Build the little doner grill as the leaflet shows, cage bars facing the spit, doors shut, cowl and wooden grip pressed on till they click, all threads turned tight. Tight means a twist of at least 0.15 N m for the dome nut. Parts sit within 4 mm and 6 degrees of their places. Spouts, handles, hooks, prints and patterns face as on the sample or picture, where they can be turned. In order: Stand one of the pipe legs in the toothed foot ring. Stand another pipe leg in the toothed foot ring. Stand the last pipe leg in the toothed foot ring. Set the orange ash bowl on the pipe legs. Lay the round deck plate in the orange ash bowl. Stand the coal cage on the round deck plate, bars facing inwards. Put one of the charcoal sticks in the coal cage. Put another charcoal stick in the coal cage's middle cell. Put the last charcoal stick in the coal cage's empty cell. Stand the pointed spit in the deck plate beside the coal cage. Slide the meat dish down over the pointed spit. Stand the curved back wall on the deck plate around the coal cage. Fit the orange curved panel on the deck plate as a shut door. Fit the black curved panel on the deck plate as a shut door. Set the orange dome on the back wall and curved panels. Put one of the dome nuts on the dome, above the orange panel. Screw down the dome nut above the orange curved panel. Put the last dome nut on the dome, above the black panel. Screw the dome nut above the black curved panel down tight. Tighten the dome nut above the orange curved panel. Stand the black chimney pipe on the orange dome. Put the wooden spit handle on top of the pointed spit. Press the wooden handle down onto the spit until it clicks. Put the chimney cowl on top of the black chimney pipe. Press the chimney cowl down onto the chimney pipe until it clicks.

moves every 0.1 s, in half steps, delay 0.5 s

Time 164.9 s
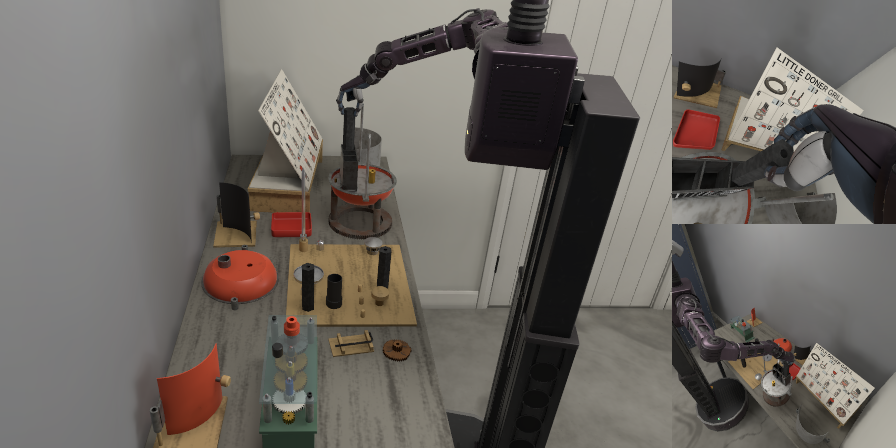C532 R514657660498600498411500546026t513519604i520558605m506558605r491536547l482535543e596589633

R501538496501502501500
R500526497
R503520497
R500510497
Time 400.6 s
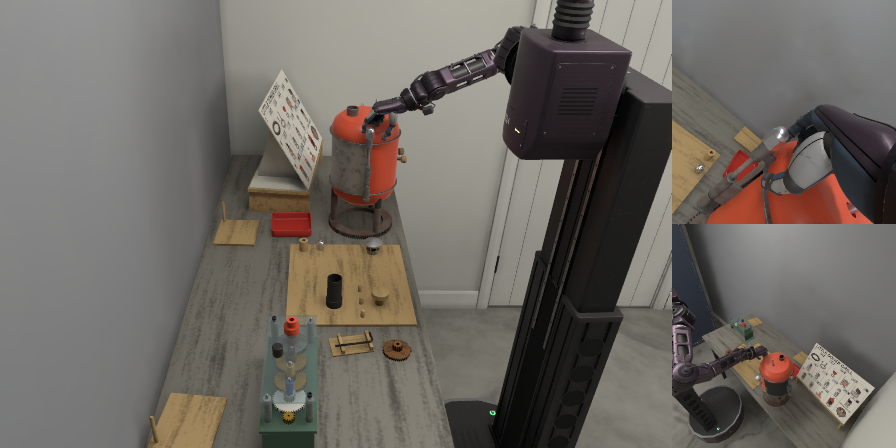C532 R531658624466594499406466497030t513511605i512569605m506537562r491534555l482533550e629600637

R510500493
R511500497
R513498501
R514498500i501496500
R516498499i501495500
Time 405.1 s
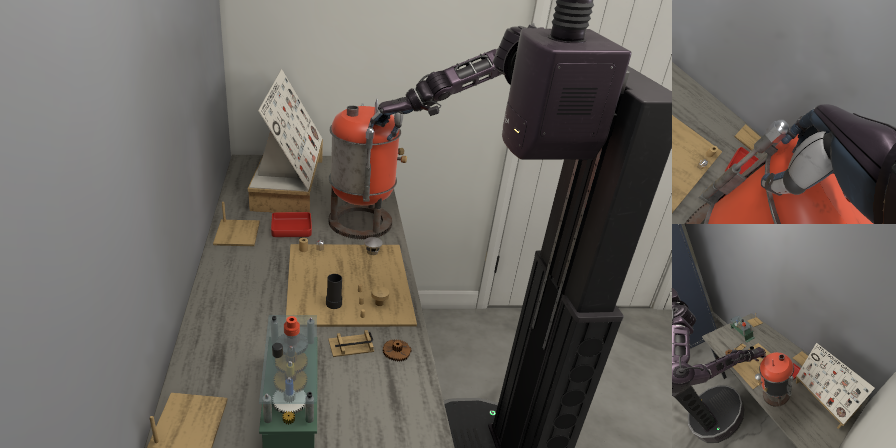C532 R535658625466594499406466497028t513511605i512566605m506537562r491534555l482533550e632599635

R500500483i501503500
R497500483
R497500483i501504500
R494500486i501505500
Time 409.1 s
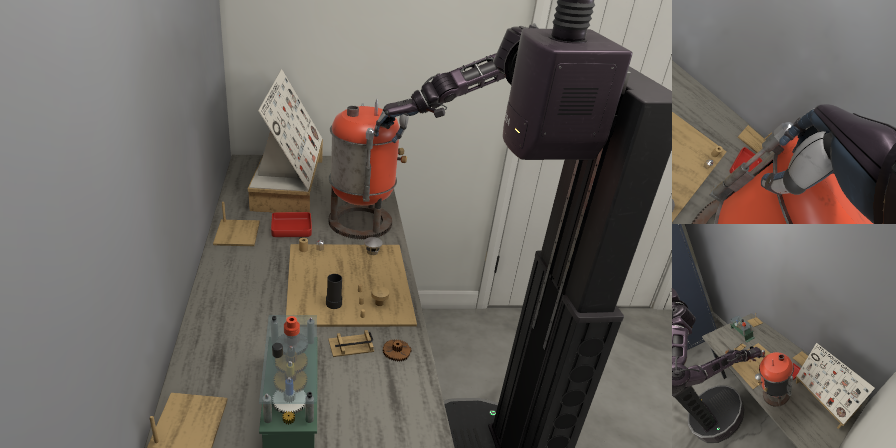C532 R538658621466594499406466497027t513511605i514564606m506537562r491534555l482533550e636600634

R487500490i500506499
R484500493i500507499
R482500493i500508500e490512501
R482500496i499510500
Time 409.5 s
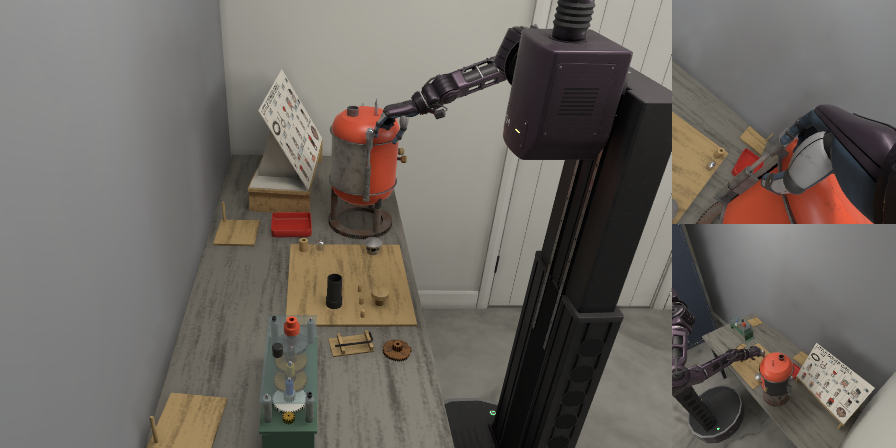C532 R538658619466594499406466497027t513511605i513565606m506537562r491534555l482533550e636602633

R482500499i499511501
R482500504i499513501
R497502497i499514501
Ri498516500
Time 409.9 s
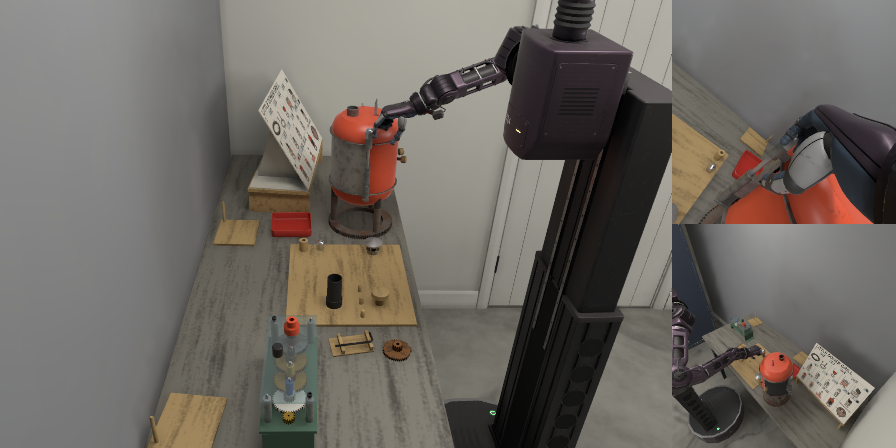C532 R536658618466594499406466497026t513511605i513563604m506537562r491534555l482533550e634603633

Ri498516499
Ri499506499
Ri499501500
Ri499499500
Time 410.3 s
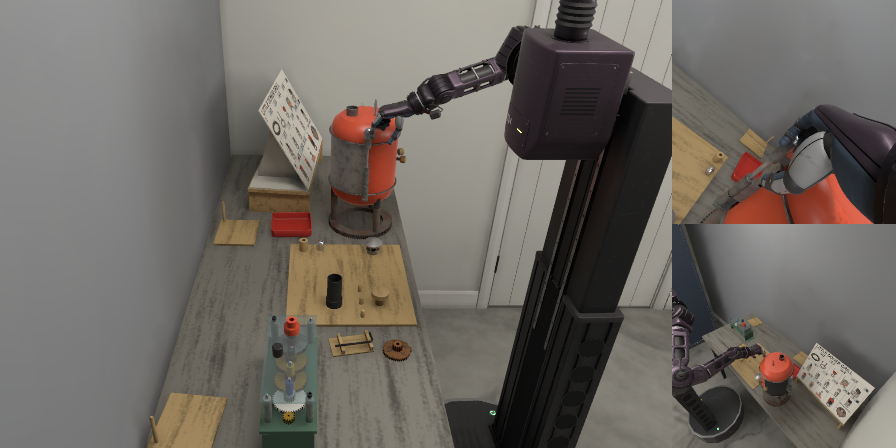C532 R534658617466594499406466497026t513511605i514561605m506537562r491534555l482533550e632605634

Ri499497500
R494498494t500497500i499498500
R487494490
R484484487t500498500i500498500
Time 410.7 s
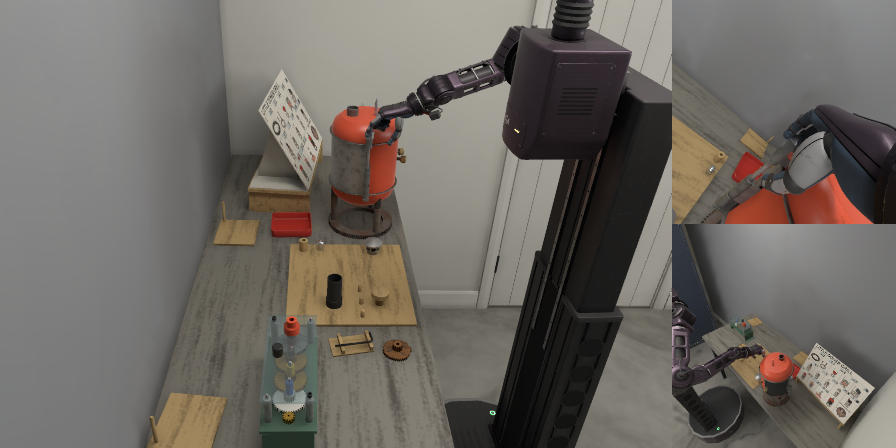C532 R535658617466594499406466497033t513511605i513576605m506537562r491534555l482533550e633605633

R487474490i500498500
R490460490500500497500i501497500
R491448492500502494500
R475444483500506486500
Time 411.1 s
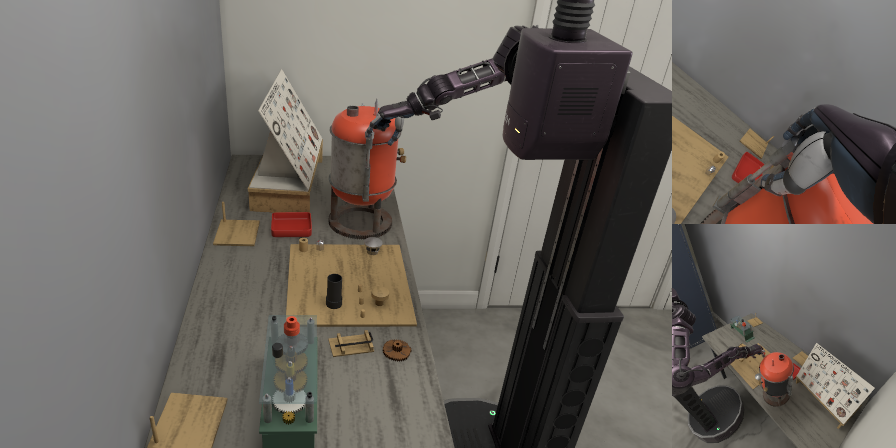C532 R534658617466594499406466497033t513509605i512574605m506537562r491534555l482533550e633605633

R449450472499508476500
R426460461500510472500
R415470458500510472500
R424480461499508479500
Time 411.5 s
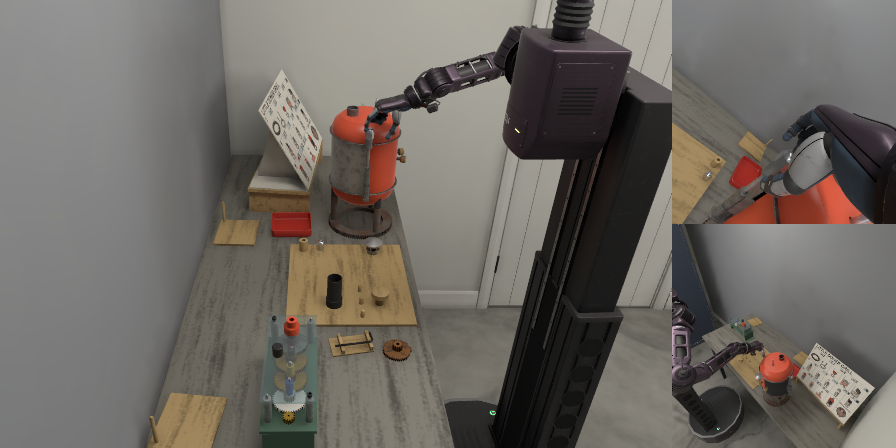C532 R532652615467594499406467497033t512508605i512571605m506537562r491534555l482533550e631603635

R446486469499506487500
R472492480499504493500
R490494490
hold
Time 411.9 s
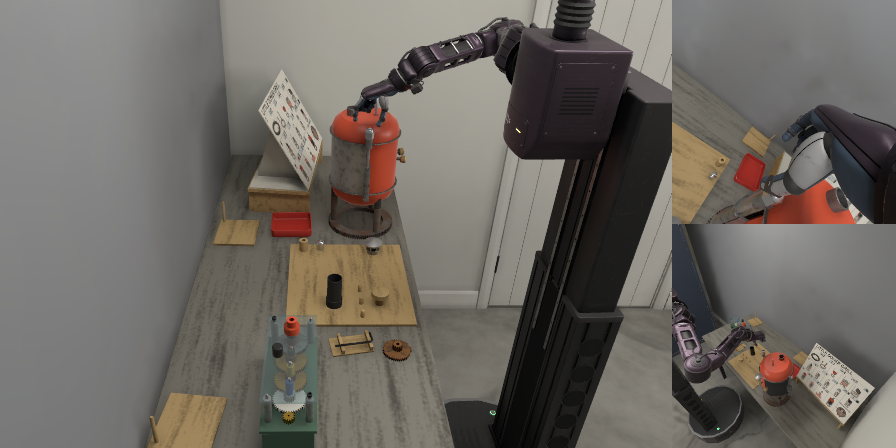C532 R522642610483598500402483503033t512508605i513571605m506537562r491534555l482533550e615595641

hold
hold
B501500499
B508503492
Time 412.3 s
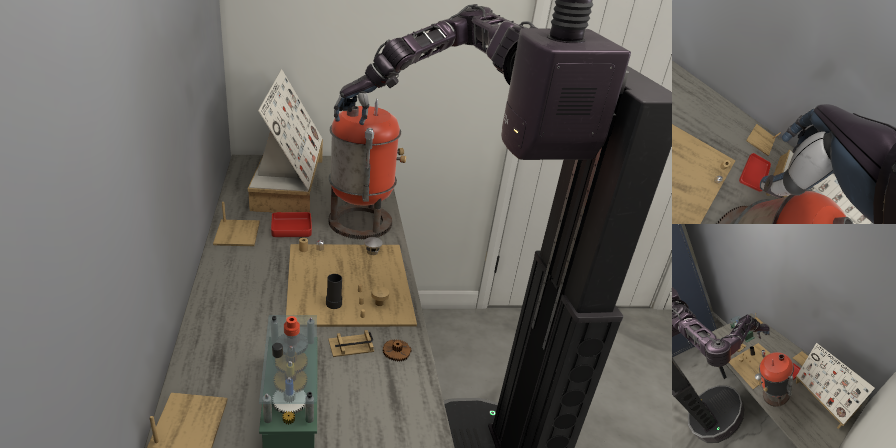C532 R512640605492600499401492507033t512508605i513571605m506537562r491534555l482533550e595588642

B521509478
B535515463
B546518452
B553520445
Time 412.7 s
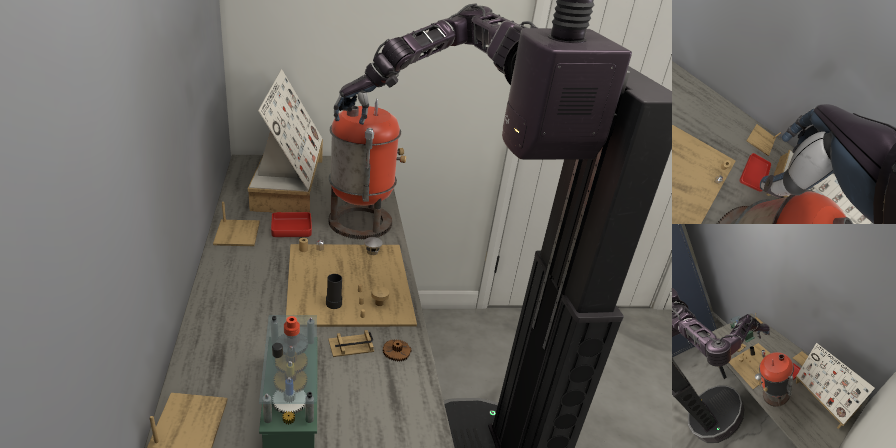C532 R512640605492600499401492507033t512508605i513571605m506537562r491534555l482533550e594588642

R494502497501500499500 B554520444
B550519448
R506500503 B540515459
B526511472
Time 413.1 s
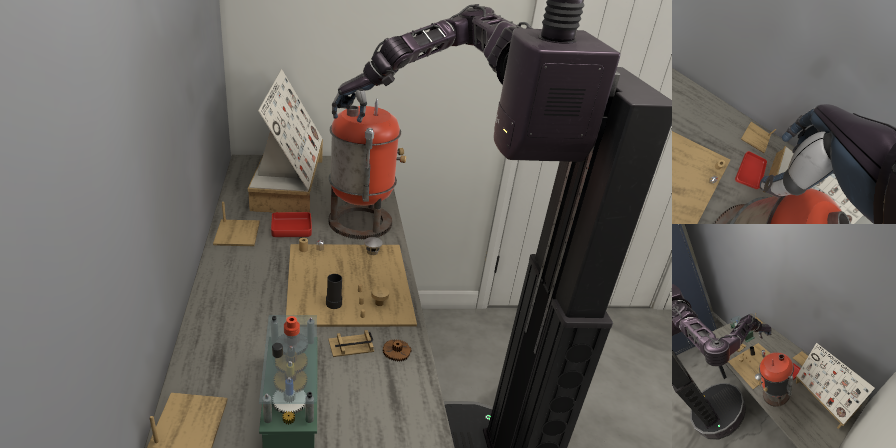C532 R510640608491600499401491514033t512508605i513571605m506537562r491534555l482533550e593587640

B511504488
hold
hold
hold
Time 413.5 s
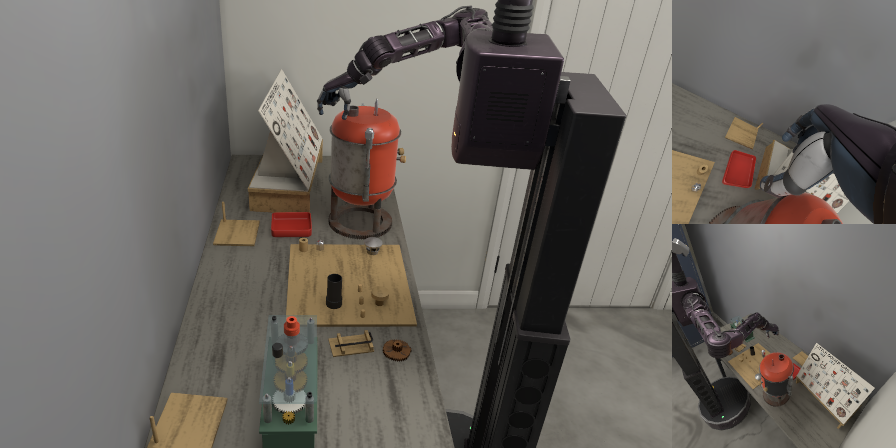C532 R501640615492600501405492529033t512508605i513571605m506537562r491534555l482533550e590588634

hold
hold
hold
hold
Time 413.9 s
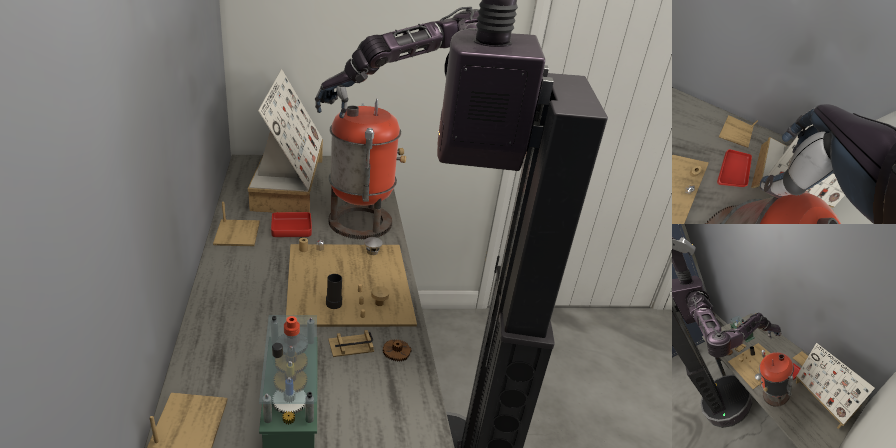C532 R501640618492600502406492532033t512508605i513571605m506537562r491534555l482533550e589588633

hold
R500514494500504500500t500504500i500494500
R494534489501510499500
R490560484501516499500t500504500i500495500
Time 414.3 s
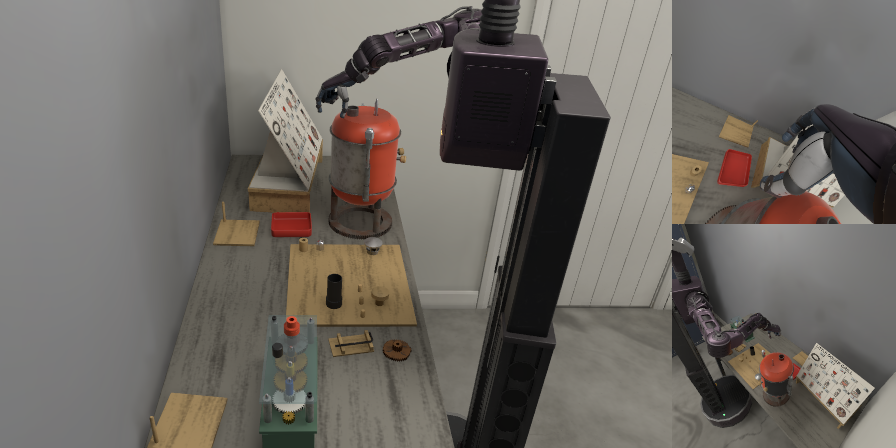C532 R500640617492600502406492532033t512508605i513571605m506537562r491534555l482533550e589587633

R486580483500522497500t500504500
R486596483500528497500i500497500
R486602483500530497500t501508499i501492499m500500499r500500498l501500499e409518495
R486604486500532497500t500502500i500498500m500500501r501500500l501499500e411534490
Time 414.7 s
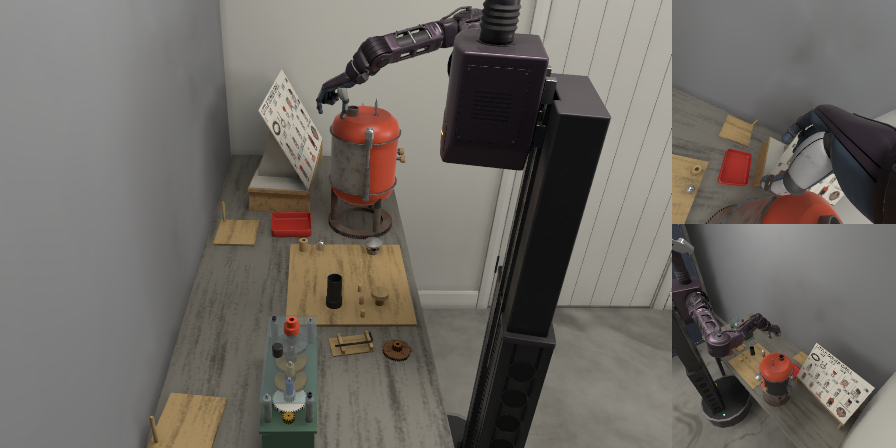C532 R500642617492600502406492534029t513510605i513567605m506537562r491534555l482533550e588587633

R487606487499534496500t500499500i500502500r500500501e408546482
R487606487499536496500r500500501e411548476
R489606489500538497500e414556468
R490606490500538497500e422560462
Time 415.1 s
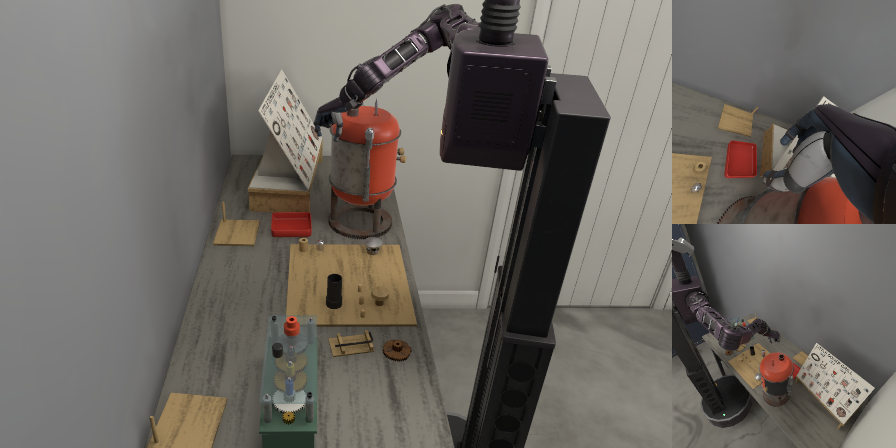C532 R498659615495600503413494549023t513514605i513563605m506537562r491534555l482533550e575586634

R493606490499538499500
R496604490499536499500
R500604489499536499500
R501604487499536501500e460574444
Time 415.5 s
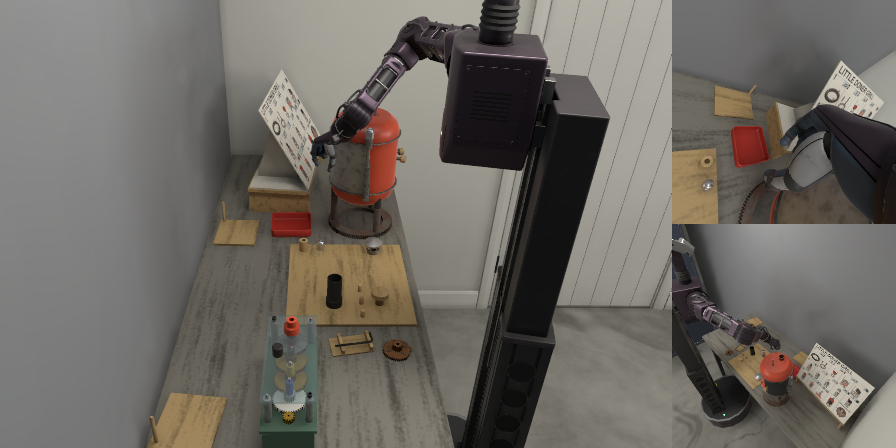C532 R495680612499600503427497568022t513515604i513563605m506537563r492534555l482532550e557594630

R504602487499536501500e466574438
R506596489499534501500
R506582492499528501500
R504562496500520503500
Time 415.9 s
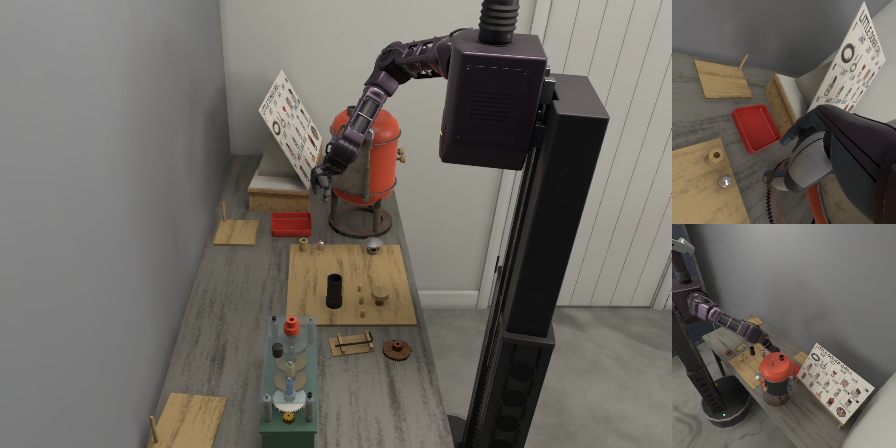C532 R494702611501600502447499585022t513515604i513563605m506537563r492534555l482532550e543608622

R503540497501514501500
R501518499
hold
R500498500500500500500
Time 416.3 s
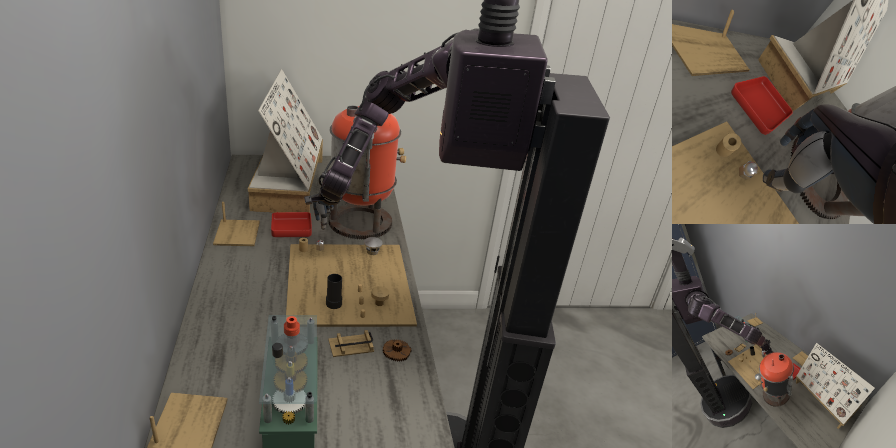C532 R495723609501600500469500595022t513515604i513563605m506537563r492534555l482532550e536623609

hold
hold
R500500497500496500500
R500504497500490500500
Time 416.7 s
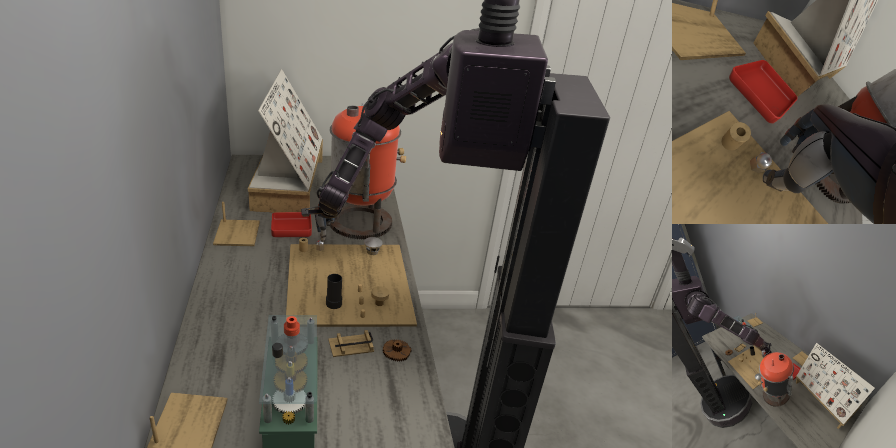C532 R495730608500600500477500597022t513515604i513563605m506537563r492534555l482532550e535632602

R500506500500482500500
R500508500500476500500
R500510500500474500500
R501514499500478500500e500504497
R501524499500486500500e499512484
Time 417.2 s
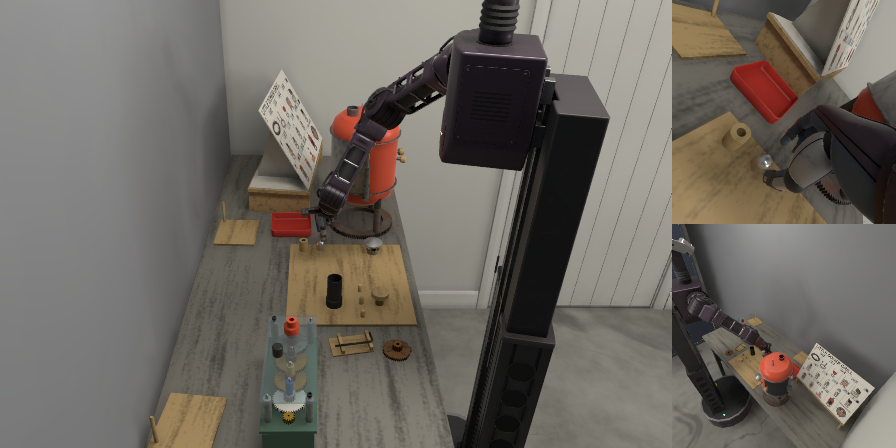C532 R495731608500600500476500597022t513515604i513563605m506537563r492534555l482532550e535631602

R500532497500492500500
R500534497
R499528499
R501516499
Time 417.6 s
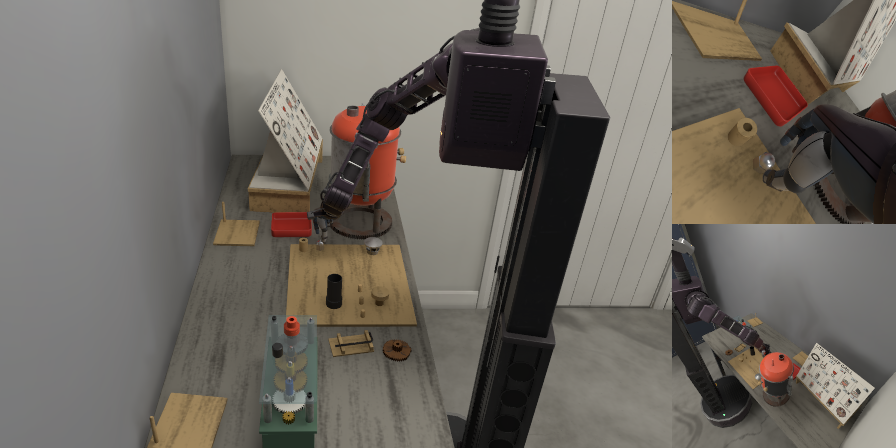C532 R495733609500600500460500592022t513515604i513563605m506537563r492534555l482532550e536632602

R501506499
hold
hold
hold
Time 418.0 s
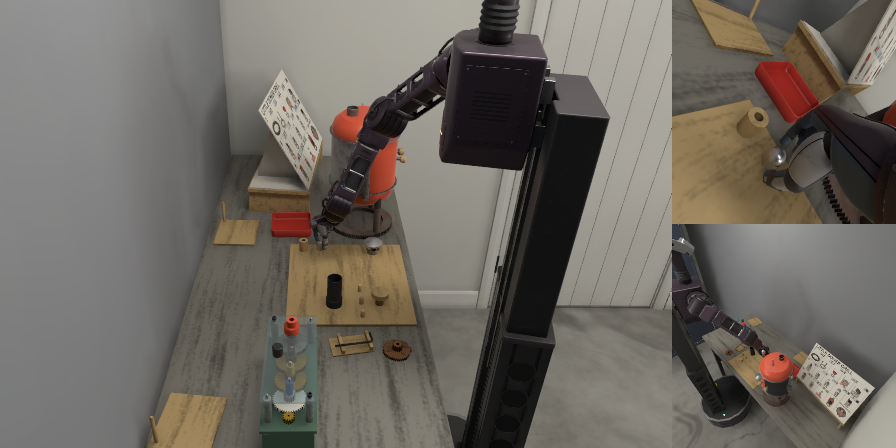C532 R495739609501600500456500590022t513515604i513563605m506537563r492534555l482532550e536636598

hold
R501498499
R503496500
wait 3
Rt500506500i500496500
hold
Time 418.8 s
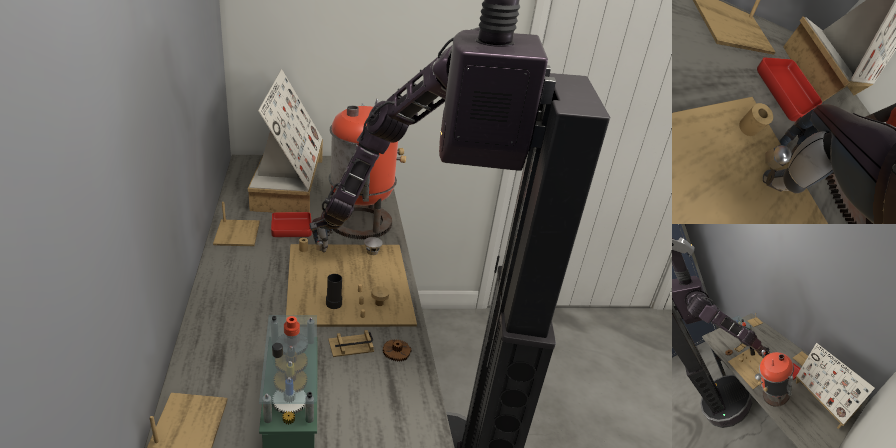C532 R495741609500600500456500590022t513515604i513563605m506537563r492534555l482532550e537638596

Rt500505500i500496500
Rt500504500i500496500
Rt500504500
Rt500504500i500497500
Rt500504500i500497500
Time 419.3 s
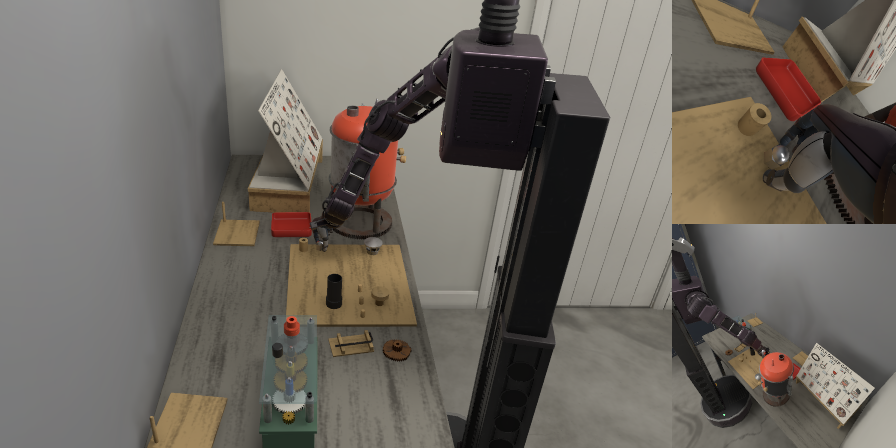C532 R495740609500600500456500590021t513516604i513562605m506537563r492534555l482532550e537638596

Rt500504500i500497500
Rt500502499i500499500
Rt500507498i501493498m500500498r500500499l500501499
Rt501513496i502487496m500500497r500500497l500500498
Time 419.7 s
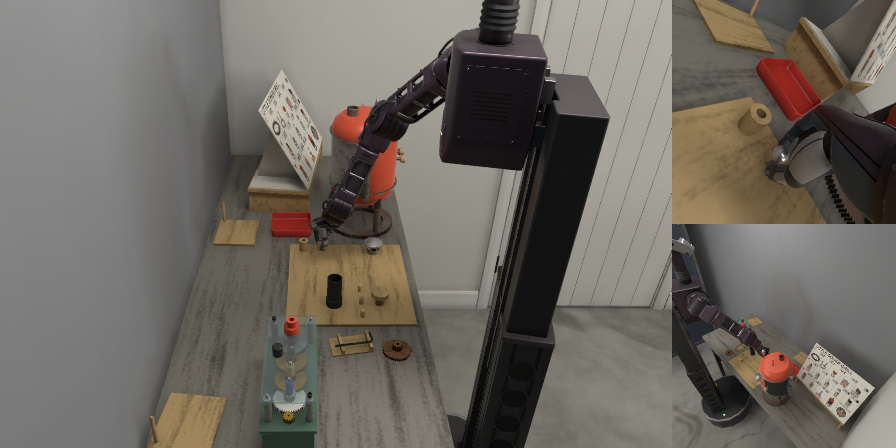C532 R495740609500600500456500590012t513522605i513557605m506537563r492534555l482532550e537638596

Rt501514496i502486496
Rt501514496m500500497r500500497l501500498
Rl501501498
Rm500500497r500500498
Rr500500498l500500498
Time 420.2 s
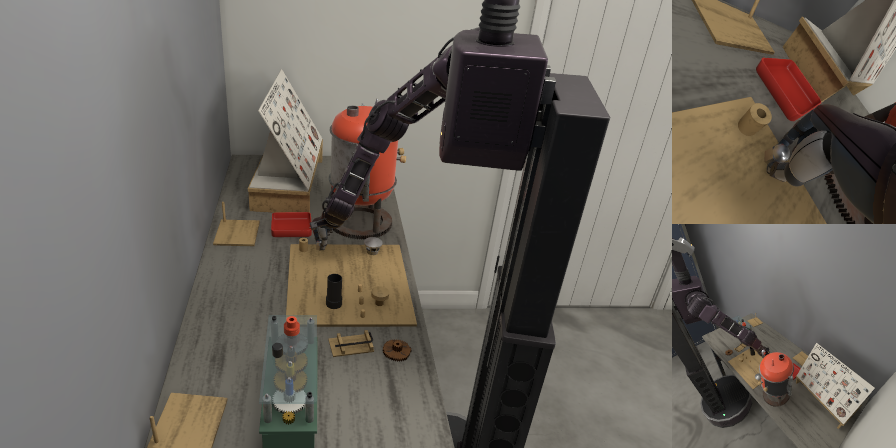C532 R495740609500600500456500590009t513525604i513556605m506537562r492534555l482533550e537638596

hold
R500496497m500500497r500500498l500500498
R500486497
R501472499
R501468499m500501498r500501499l500501499
R501470499
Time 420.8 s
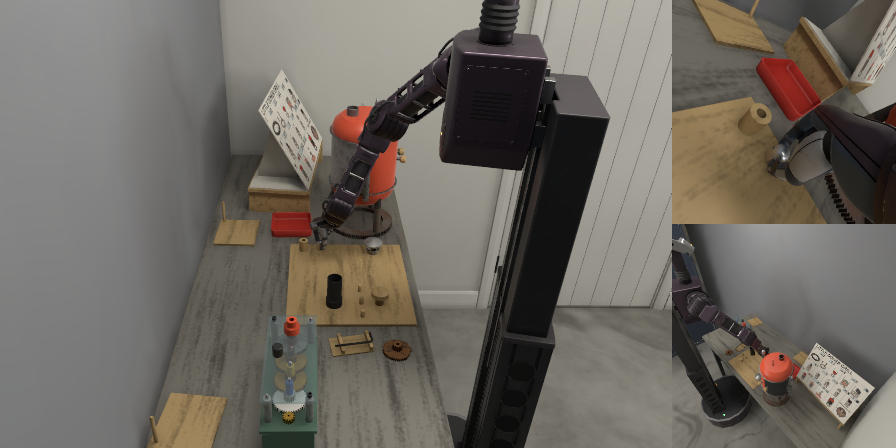C532 R495740609500600500456500590007t513526604i513555605m506537557r492534551l483533546e537638596

R501480499
hold
Rt502514496r499501499l500501499
hold
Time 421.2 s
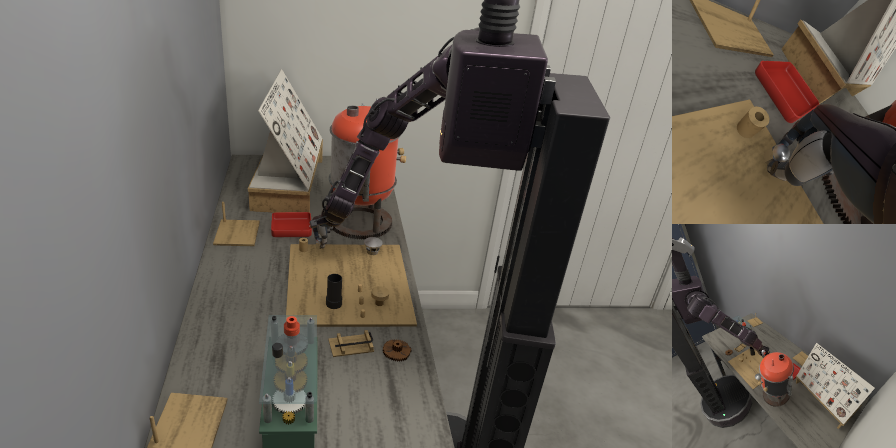C532 R495738609500600500456500590007t513526604i513555605m506537554r492533549l482533544e537635599

hold
hold
R500480497e496484513
R500458497e497468528
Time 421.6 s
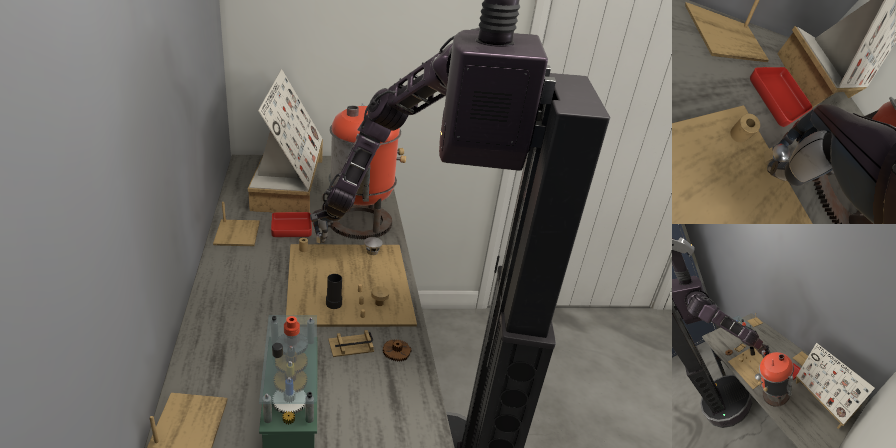C532 R495734609500600500456500590008t513526604i513555605m506538553r492534548l482534544e537632602

R500432500e502448547
R501412501500498500500e509436557
R500404500497490500500e514430559
R500408503496482499500e521430555
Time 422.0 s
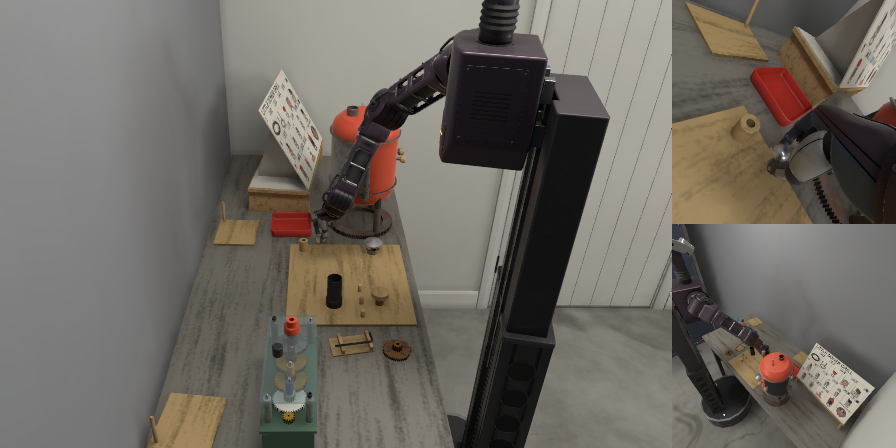C532 R495734609500600500456500590008t513526604i513555605m506538553r491535547l482535543e537632602

R497406511494472497500e531426556
R494400523493466496500e543418556
R494398534493468496500
R494396542493472496500e567430547
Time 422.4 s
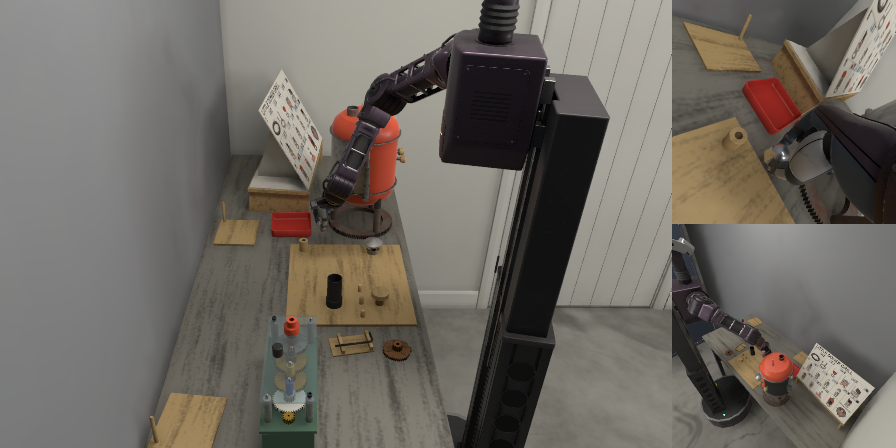C532 R495722609500600500455500589008t513526604i513555605m506538553r491535547l482535543e537623611

R494398548494474494500
R496398552496476496500
R499400558496480496500
R502404564496482496500
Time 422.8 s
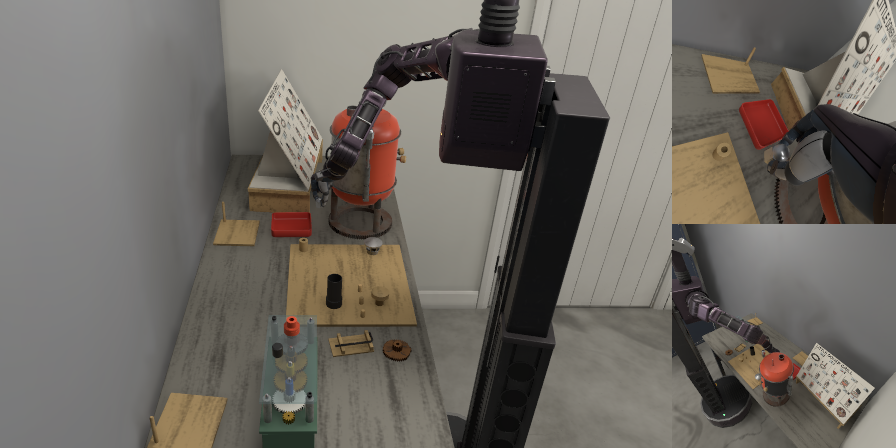C532 R494702611502600497440504580008t513526604i513555605m506538553r491535547l482535543e543608622

R506408568496482496500
R511410571497484497500
R516414575500484497500
R519418578500484497500
